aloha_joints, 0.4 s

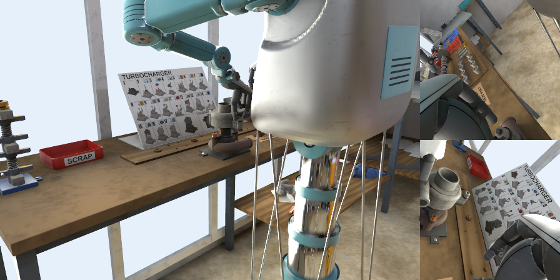R joints 22 52 -27 124 60 -70 -2, 398 -215 202, 0 0 -100, 70 72 0, 17, tips 15 25 124, 16 69 126, 6 44 74. L joints 80 27 -109 114 66 -36 3, 309 -14 144, 0 1 -100, 0 100 1, 17, tips 15 -22 126, 16 -64 125, 6 -44 74. Torso joints 454. Base. Camera -438 827 406, 70 -65 -30, -68 -73 0
[1.388, 0.471, -1.906, 1.986, 1.160, -0.626, 0.060, 0.18, 0.015, -0.022, 0.126, 0.016, -0.064, 0.125, 0.006, -0.044, 0.074, 0.388, 0.914, -0.470, 2.158, 1.040, -1.221, -0.028, 0.17, 0.015, 0.025, 0.124, 0.016, 0.069, 0.126, 0.006, 0.044, 0.074, 0.454, 0.000, 0.000, 0.000]

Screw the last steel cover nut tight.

[1.379, 0.520, -1.872, 2.056, 1.064, -0.676, 0.197, 0.09, 0.015, -0.029, 0.125, 0.016, -0.063, 0.125, 0.006, -0.043, 0.074, 0.388, 0.914, -0.469, 2.157, 1.041, -1.220, -0.029, 0.18, 0.015, 0.024, 0.124, 0.016, 0.069, 0.126, 0.006, 0.044, 0.075, 0.454, 0.000, 0.000, 0.000]
